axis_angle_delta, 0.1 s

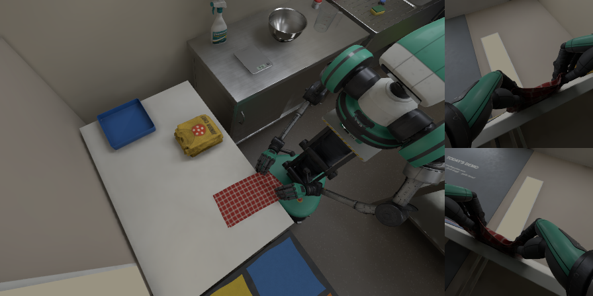R 421 -91 850, 83 44 -35, 35 8 93, 0, tips 14 39 126, 21 53 126, 4 52 126, -13 47 122, -27 49 109. L 420 22 849, 84 -41 -35, -35 7 -93, 0, tips 15 -42 126, 21 -55 127, 3 -50 127, -13 -47 122, -28 -49 110. Base. Camera 853 76 1916, -27 -34 -90, -84 54 5

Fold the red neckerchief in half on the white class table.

right position: 0.0 0.1 1.6; rotation: -0.29 0.96 0.00 3.6; thumb: 0.4 2.8 -1.2; index: -0.1 -1.7 -0.7; middle: 0.0 -0.8 -0.4; ring: 0.0 0.0 0.0; little: 0.0 0.1 0.0
left position: 0.0 0.0 1.6; rotation: 0.25 0.97 0.01 3.6; thumb: 0.2 -2.9 -1.2; index: -0.1 1.7 -0.7; middle: 0.2 0.9 -0.5; little: 0.1 -0.1 0.0
base: 0.0 0.0 0.0
